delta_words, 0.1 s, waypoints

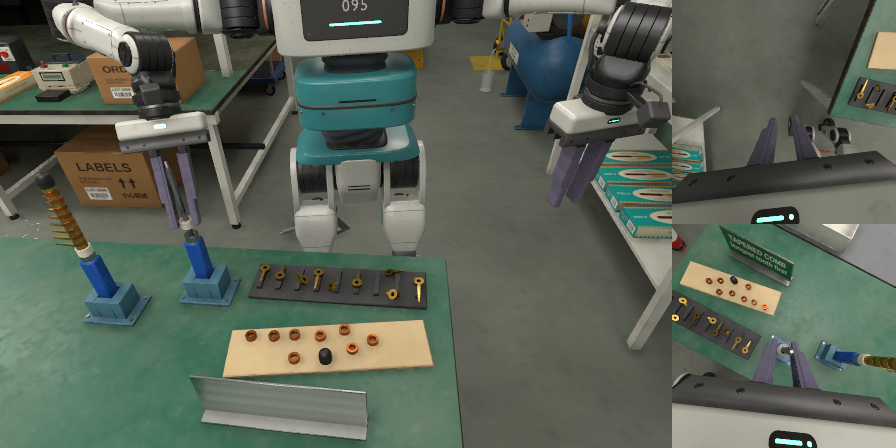R -276 411 559, 8 92 -39, -98 0 -20, 23. L 351 413 574, -3 99 10, -98 0 -22, 26. Base. Camera 590, -4 62 79, 100 6 0

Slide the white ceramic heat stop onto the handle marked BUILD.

R down 11 tipaway 0 close 2 L left 1 down 1 tipaway 0 B500500500
